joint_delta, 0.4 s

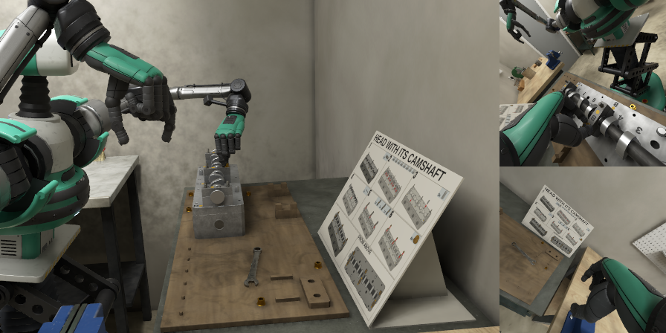R joints 112 87 -46 120 -81 108 -146, 347 -346 1216, 0 0 -100, 100 1 0, 30, tips 15 16 125, 15 78 126, 6 44 74, -10 40 66, -22 39 59. L joints 124 63 -112 86 141 -92 -91, 460 279 1010, -3 -5 -100, 39 92 -6, 0, tips 20 -36 124, 16 -57 125, 6 -45 62, -10 -42 56, -22 -42 51. Torso joints 217. Base. Camera 466 -1037 1341, 5 97 -26, 100 -6 -5

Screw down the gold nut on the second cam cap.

R500500500500500500500501t500500500m500500500r500500500l500500500 L504497505491502493506504t500503500i500497500m500500500r500501500l500500500 B500500500
